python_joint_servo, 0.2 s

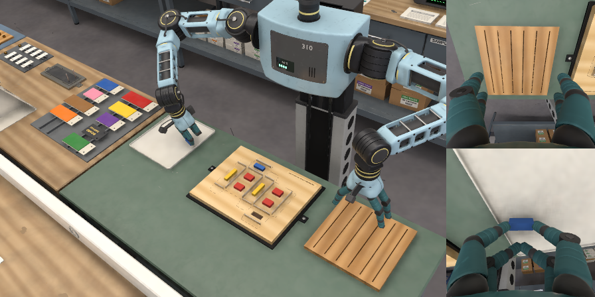R joints 47 82 -71 119 -94 80 -34, 312 -327 29, -24 9 -97, -35 -94 0, 31, tips 18 -23 130, 19 25 131, -19 5 125, -19 -5 125. L joints 106 80 -109 114 -88 86 -61, 414 355 152, 0 0 -100, -8 -100 1, 112, tips 18 66 131, 19 -66 131, -19 -66 131, -19 66 131. Torso joints 770. Base. Camera 1202 594 1124, -55 -48 -68, -58 81 -10
right.servo_j([0.823, 1.439, -1.238, 2.080, -1.633, 1.403, -0.595])
right.gripper.move(0.031)
right.move_thumb(0.018, -0.023, 0.130)
right.move_index(0.019, 0.025, 0.131)
right.move_middle(-0.019, 0.005, 0.125)
right.move_ring(-0.019, -0.005, 0.125)
left.servo_j([1.858, 1.394, -1.899, 1.990, -1.539, 1.508, -1.064])
left.gripper.move(0.112)
left.move_thumb(0.018, 0.066, 0.131)
left.move_index(0.019, -0.066, 0.131)
left.move_middle(-0.019, -0.066, 0.131)
left.move_ring(-0.019, 0.066, 0.131)
torso.move(0.770)
base.move(0.000, 0.000, 0.000)

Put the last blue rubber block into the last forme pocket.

right.gripper.move(0.016)
right.move_thumb(0.018, 0.003, 0.120)
right.move_index(0.019, -0.015, 0.111)
right.move_middle(-0.019, -0.012, 0.114)
right.move_ring(-0.019, 0.012, 0.114)
left.move_middle(-0.019, -0.065, 0.131)
left.move_ring(-0.019, 0.065, 0.131)
